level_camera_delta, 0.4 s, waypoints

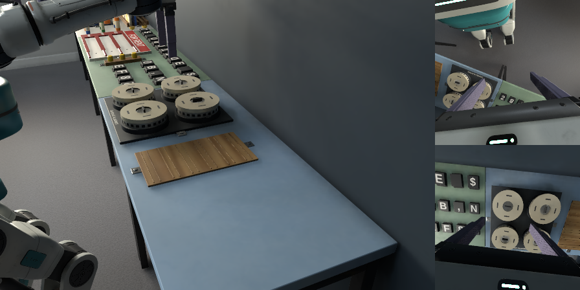R -161 319 1145, 0 100 0, 33 0 -95, 128. L -525 198 1094, 0 100 0, -81 0 59, 128. Base. Camera 483, -1 51 86, 100 2 0

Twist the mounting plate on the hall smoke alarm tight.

done
